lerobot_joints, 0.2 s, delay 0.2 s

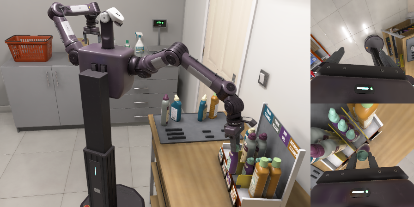R joints 42 136 -115 68 -28 40 -26, -150 -790 252, -5 -20 -98, -95 31 -1, 33. L joints -6 145 18 100 -84 55 115, 413 357 480, 0 0 -100, 0 -100 0, 110. Torso joints 925. Base. Camera -1192 -774 959, 83 32 -45, 37 -93 3
{"right_j1.pos": 42.3, "right_j2.pos": 135.9, "right_j3.pos": -115.2, "right_j4.pos": 68.2, "right_j5.pos": -28.3, "right_j6.pos": 40.4, "right_j7.pos": -25.5, "right_grip.pos": 30, "left_j1.pos": -5.8, "left_j2.pos": 145.3, "left_j3.pos": 17.7, "left_j4.pos": 99.8, "left_j5.pos": -83.7, "left_j6.pos": 55.1, "left_j7.pos": 115.3, "left_grip.pos": 100, "t1.pos": 924.9, "forward.pos": 0.0, "left.pos": 0.0, "turn_left.pos": 0.0}

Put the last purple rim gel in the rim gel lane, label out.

{"right_j1.pos": 48.7, "right_j2.pos": 126.8, "right_j3.pos": -121.2, "right_j4.pos": 56.6, "right_j5.pos": -27.0, "right_j6.pos": 42.2, "right_j7.pos": -24.5, "right_grip.pos": 27, "left_j1.pos": -5.8, "left_j2.pos": 145.2, "left_j3.pos": 17.6, "left_j4.pos": 99.8, "left_j5.pos": -83.6, "left_j6.pos": 55.0, "left_j7.pos": 115.2, "left_grip.pos": 100, "t1.pos": 924.9, "forward.pos": -0.1, "left.pos": 0.0, "turn_left.pos": 0.0}
